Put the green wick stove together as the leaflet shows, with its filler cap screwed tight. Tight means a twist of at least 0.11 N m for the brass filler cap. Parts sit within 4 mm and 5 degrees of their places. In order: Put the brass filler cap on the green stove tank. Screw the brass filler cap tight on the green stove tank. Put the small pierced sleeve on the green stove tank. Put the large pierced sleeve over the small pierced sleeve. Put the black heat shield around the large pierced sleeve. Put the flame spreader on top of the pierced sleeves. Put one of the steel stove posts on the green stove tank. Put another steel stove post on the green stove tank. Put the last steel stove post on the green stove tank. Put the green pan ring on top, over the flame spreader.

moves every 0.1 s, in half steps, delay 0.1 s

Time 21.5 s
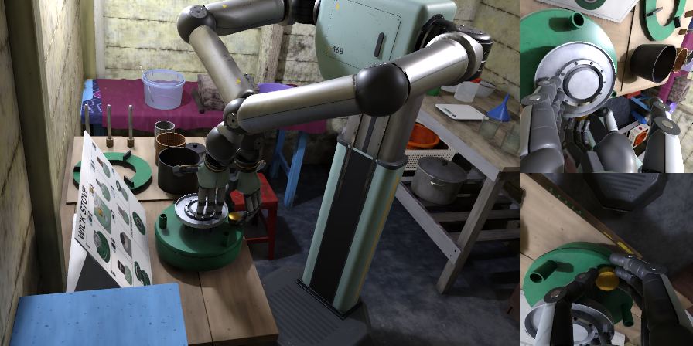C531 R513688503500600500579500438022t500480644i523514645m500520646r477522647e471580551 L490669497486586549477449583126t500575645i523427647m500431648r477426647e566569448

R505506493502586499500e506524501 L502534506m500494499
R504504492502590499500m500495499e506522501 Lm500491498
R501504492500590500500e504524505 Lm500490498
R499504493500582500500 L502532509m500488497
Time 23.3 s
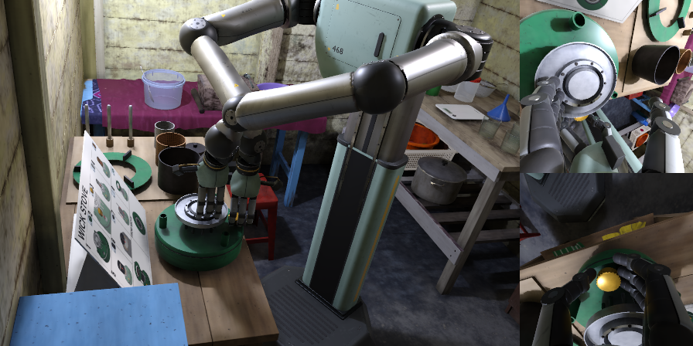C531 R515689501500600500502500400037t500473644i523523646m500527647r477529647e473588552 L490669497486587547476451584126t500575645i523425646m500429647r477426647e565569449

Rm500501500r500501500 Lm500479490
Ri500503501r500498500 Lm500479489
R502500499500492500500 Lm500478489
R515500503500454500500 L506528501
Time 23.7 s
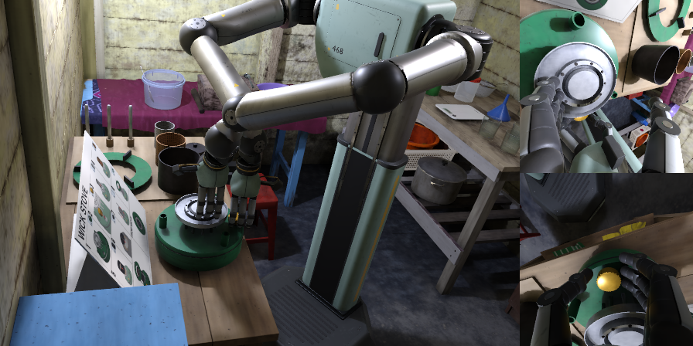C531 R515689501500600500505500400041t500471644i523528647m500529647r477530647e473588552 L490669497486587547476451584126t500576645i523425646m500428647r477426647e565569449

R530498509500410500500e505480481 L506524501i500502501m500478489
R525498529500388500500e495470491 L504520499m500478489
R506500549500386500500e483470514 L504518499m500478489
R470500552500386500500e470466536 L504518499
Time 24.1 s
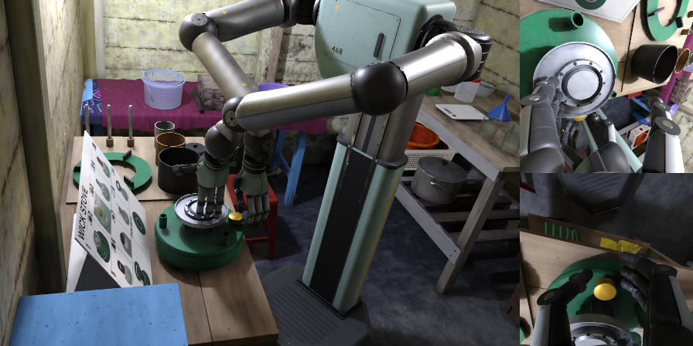C531 R519689507500600500572500430041t500470644i523528647m500529647r477529647e472582551 L490669498486586549477449583126t500576645i523425646m500427647r477426647e565569449

R443498540500400500500e469464542 Li500503501m500478489
R467500513500480500500e486488521
R511502489500566500500e506518495 Li500504501
R526500472500606500500e514532486 L506520495
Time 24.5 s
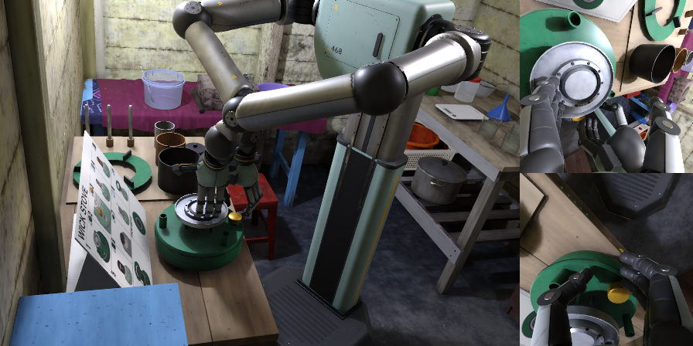C531 R514689512500600500583500444041t500470644i523528647m500529647r477530647e469580556 L490668498486586549477449583126t500576645i523425646m500424646r477426647e566569448

R516500465500618500500r500498500e516534488 Li500503501
R501500466500618500500r500495499e512530493 Lm500482490
R495500471500602500500r500491499e511524494
R505502478500524500500r500488498e512504480 Li500502501m500481489
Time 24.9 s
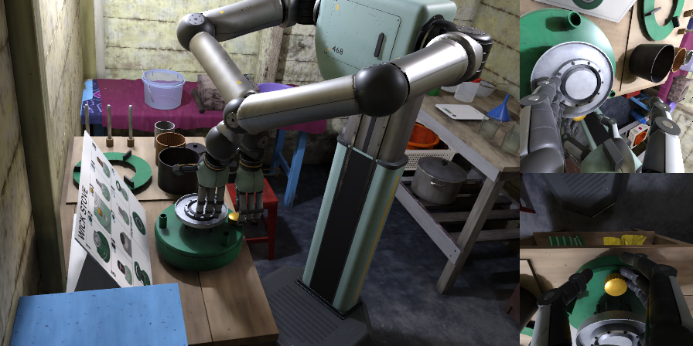C531 R516689504500600500516500401041t500470644i523528647m500529647r477536648e471586553 L490668498486585550478448582126t500576645i523427647m500425647r477426647e566569448

R520502487500436500500r500488498 Lm500481489
R520500515501396502500r500491498
R505498542500388503500r500499500 Li500502501m500482490
R468500550500386500500r500503501e474464531
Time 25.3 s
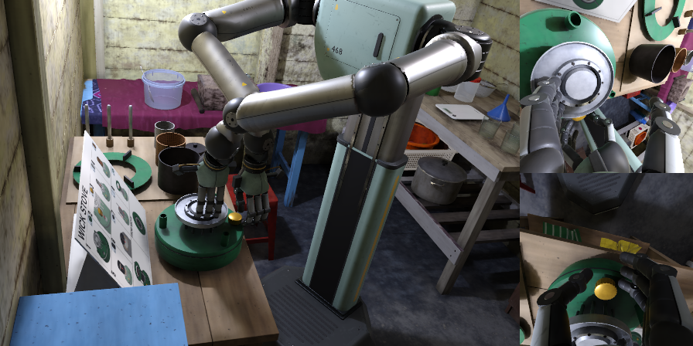C531 R519689507500600500572500430041t500470644i523528647m500529647r477524646e472582551 L490668498486586550478448583126t500576645i523427647m500425646r477426647e566569448

R441500539500402500500r500504501 Li500501501m500482490
R469500512500482500500
R511500489502566499500
R526500472502606499500e516530482 Lm500484491
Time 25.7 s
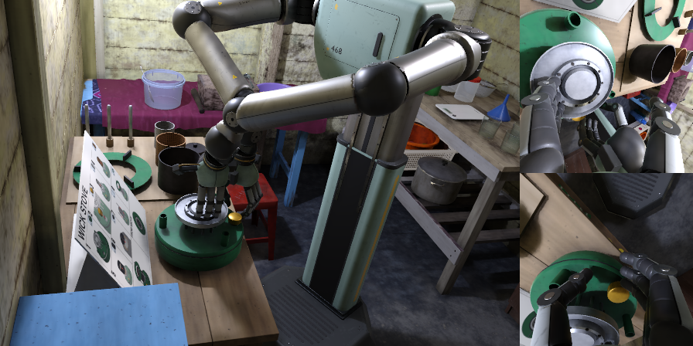C531 R514689512501600500583500444041t500470644i523528647m500529647r477530647e468580556 L490669498486586549477449583126t500576645i523427647m500418643r477426647e566569448

R516500465500616500500e516530485 Lm500494497
R501500466500618500500e512528493 Li500498499m500511506
R495500474500602500500r500493499e511524494 Li500496499m500513507
R505500481501524502500r500490499e514508479 Li500494498m500513506
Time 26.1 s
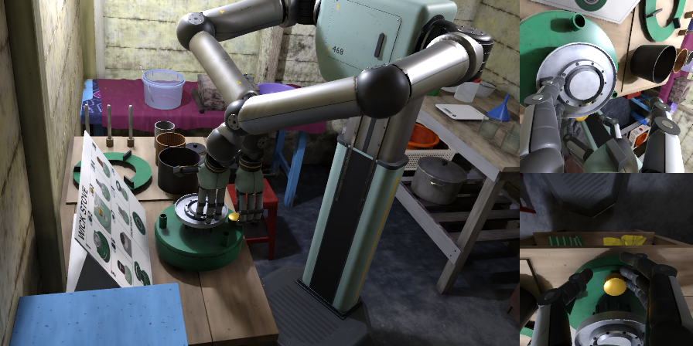C531 R516689504501600500517500401041t500470644i523528647m500529647r477535648e471586553 L490669496485586549478448583126t500576645i523432648m500419643r477426647e567569448

R521500488500438503500r500489498e515490468 Li500493498m500508503
R521500514498396501500r500492498e503478485 Li500493497
R506500543500388500500r500499500e487474510 Li500492497
R470500552500386500500r500503501e474466531 Lm500504502
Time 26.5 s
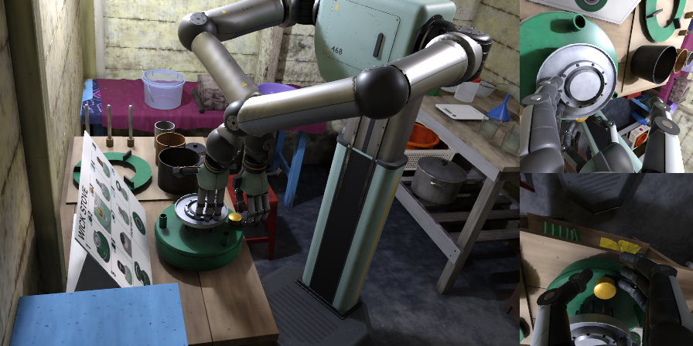C531 R519689507500600500572500430041t500470644i523528647m500529647r477525646e472582551 L490670496485585550478448582126t500576645i523424646m500424645r477426646e567570448

R441498541500402500500e471462538
R468498515500482500500 Li500501501m500505503
R513500490500566500500r500501500 Li500502501m500506503
R526500475500606500500 Li500504502m500508504
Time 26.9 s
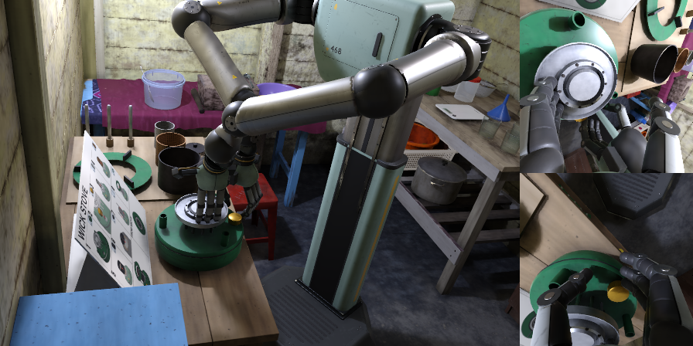C531 R514689512501600500583500444041t500470644i523528647m500529647r477531647e469580555 L490670497486586550478448583126t500576645i523422645m500422645r477425646e566570448

R517500466500618500500e514530486 Lm500509504
R502500468500620500500r500495499e513526490 Li500505502m500509504
R496500472500604500500r500491499e511522491 Lm500509503
R507500479500522500500r500489498 Li500504501
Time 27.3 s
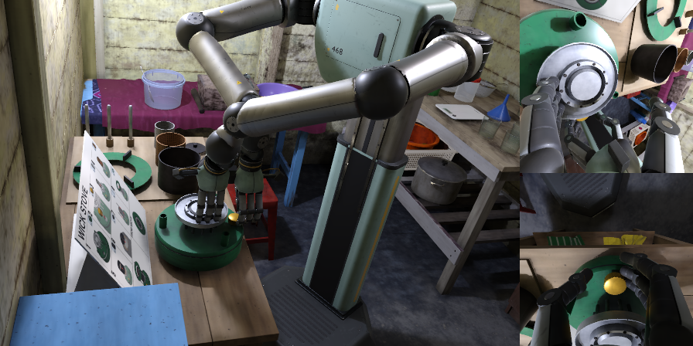C531 R516689504500600500517500401041t500470644i523528647m500529647r477535648e471585553 L490670496486585550478448582126t500576645i523425647m500424646r477426647e566570448

R521500488500438500500r500488498 Lm500508503
R522498515500396503500r500491498 Lm500509503
R505498545500388503500r500499500e488472507
R468500553500386500500r500503501e474460528
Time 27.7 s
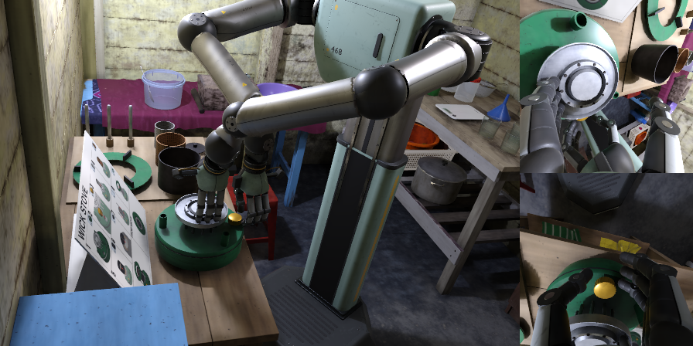C531 R519689507500600500572500430041t500470644i523528647m500529647r477524646e472582551 L490670496486585550478448582126t500576645i523426646m500425646r477426647e566570448

R443500540500402500500r500504501 Lm500509504
R468500515500480500500
R511500491500566500500r500502500 Lm500510504
R524500476500608500500
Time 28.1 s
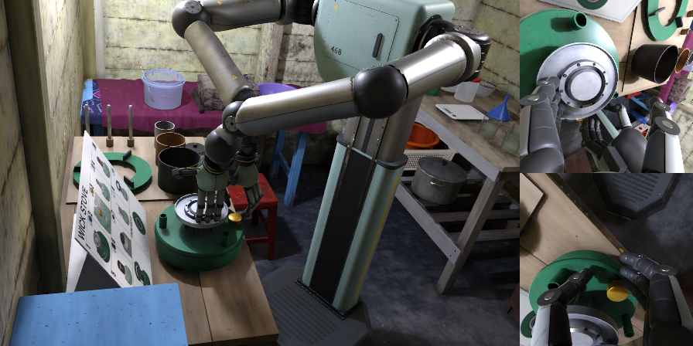C531 R514689511500600500583500444041t500470644i523528647m500529647r477530647e469579555 L490670496486586550477448583126t500576645i523425646m500424646r477426647e566570448

R515498468500616500500r500498500e514528486 Lm500511504
R502500468500618500500r500495500e513526490 Lm500511504
R496500472500602500500r500491499e511524494 Lm500511504
R501500479500524500500r500489498e512506483 Lm500511504
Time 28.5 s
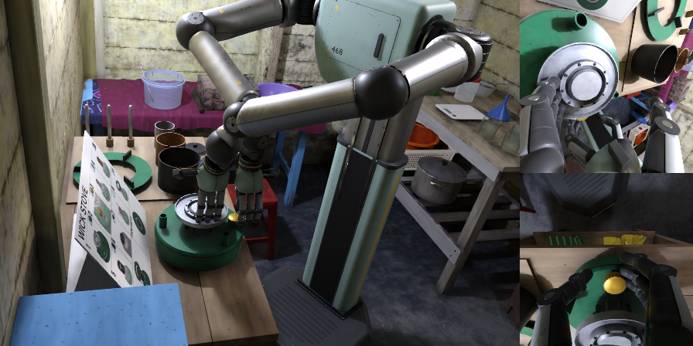C531 R516689504500600500517500401041t500470644i523528647m500529647r477535648e471585553 L490670496486585550478448582126t500576645i523426646m500425646r477427647e566570448

R509500483500438500500r500489498e514486469
R515498503498396501500r500491498e507476477
R509498528498386501500r500499500 Lm500512504r500498500
R481498540500384500500r500503501
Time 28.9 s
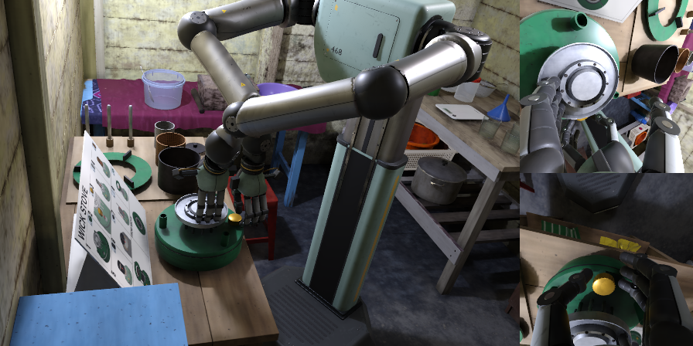C531 R518689505500600500572500431041t500470644i523528647m500529647r477524646e472581550 L490670496486585550477448582126t500576645i523426646m500425646r477427647e566570448

R460500539500402500500 Li500503502r500498499
R475500517500482500500e488490517
R506500495500568500500e506514495 Lm500512504
R516498482500608500500 Li500503501m500513504r500498499
